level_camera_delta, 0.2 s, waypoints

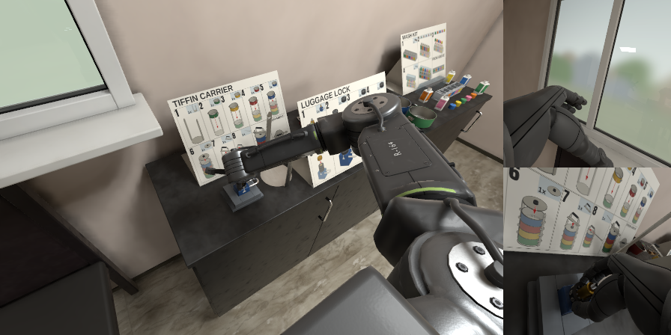R -30 567 476, -6 100 1, 24 1 97, 25, tips 14 19 104, 21 58 105, 5 57 105, -9 36 47, -18 35 43. L -456 -5 -27, -9 46 88, 94 34 -8, 81, tips 13 10 103, 18 -89 104, 3 -89 105, -11 -90 102, -24 -88 86. Base. Head -32 46. Camera 633, 0 72 69, 100 0 0

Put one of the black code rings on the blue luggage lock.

R500501500500500500502t500499500i500502500m500502500r500499501l500500500 L500500500500500500500 B500500500 E504498
